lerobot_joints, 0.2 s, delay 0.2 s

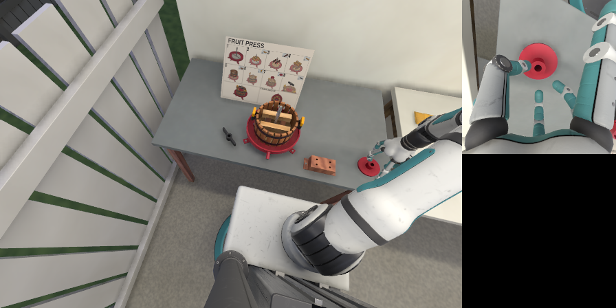R joints 41 41 101 0 38 -98, 473 -353 80, 0 0 -100, 54 84 0, 54, tips 0 -35 147, 111 -36 131, 21 28 147, -20 28 146, -113 -37 129. Torso joints 679. Base. Camera 1 199 843, 41 10 -91, 24 -97 0
{"j1.pos": 40.6, "j2.pos": 41.1, "j3.pos": 100.9, "j4.pos": 0.3, "j5.pos": 37.9, "j6.pos": -98.3, "grip.pos": 34, "thumb_x.pos": 0.0, "thumb_y.pos": -35.0, "thumb_z.pos": 146.7, "index_x.pos": 111.1, "index_y.pos": -35.8, "index_z.pos": 130.9, "middle_x.pos": 20.5, "middle_y.pos": 28.2, "middle_z.pos": 146.7, "ring_x.pos": -20.5, "ring_y.pos": 28.0, "ring_z.pos": 146.4, "little_x.pos": -112.8, "little_y.pos": -36.5, "little_z.pos": 129.0, "t1.pos": 679.1, "forward.pos": 0.0, "left.pos": 0.0, "turn_left.pos": 0.0}

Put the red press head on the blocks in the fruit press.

{"j1.pos": 40.7, "j2.pos": 44.8, "j3.pos": 99.7, "j4.pos": 0.2, "j5.pos": 35.3, "j6.pos": -98.8, "grip.pos": 34, "thumb_x.pos": 0.0, "thumb_y.pos": -34.6, "thumb_z.pos": 146.7, "index_x.pos": 114.1, "index_y.pos": -36.7, "index_z.pos": 127.7, "middle_x.pos": 20.1, "middle_y.pos": 28.0, "middle_z.pos": 146.3, "ring_x.pos": -20.6, "ring_y.pos": 28.7, "ring_z.pos": 146.2, "little_x.pos": -113.3, "little_y.pos": -36.8, "little_z.pos": 128.7, "t1.pos": 679.1, "forward.pos": 0.1, "left.pos": 0.0, "turn_left.pos": 0.0}
